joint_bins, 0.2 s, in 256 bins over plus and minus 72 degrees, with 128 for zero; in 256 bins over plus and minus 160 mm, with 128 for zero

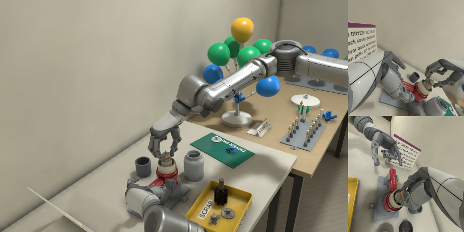R joints 86 37 -83 95 78 -44 21, 690 60 159, 1 0 -100, 50 86 1, 20, tips 16 33 134, 26 69 135, 6 69 135, -11 46 61. L joints 17 52 -33 119 17 -28 115, 646 187 152, 32 -88 -34, -94 -34 0, 55, tips 11 -2 134, 16 -100 135, 6 -47 80, -11 -44 71. Torso joints 690. Base. Camera 158 702 735, 54 -70 -46, -80 -59 -4

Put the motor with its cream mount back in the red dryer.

127 128 128 128 127 128 128 13 128 128 128 128 128 128 128 128 128 128 128 128 128 128 128 128 128 128 128 136 128 128 128 128 128 128 128 128 128 128 128 128 128 128 128 128
